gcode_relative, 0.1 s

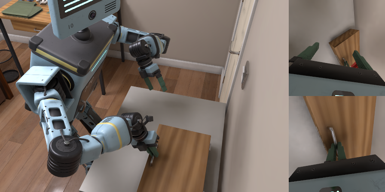R 478 -238 129, 46 1 -89, 89 0 46, 8. L 413 52 243, 49 -23 -84, 68 -51 53, 110. Base. Camera 642 -878 1096, -22 69 -69, 96 29 -2

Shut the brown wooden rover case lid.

T1 G91 G1 X0.6 Y-0.3 Z-1.3 A0.0 B0.0 C0.0 S5.6
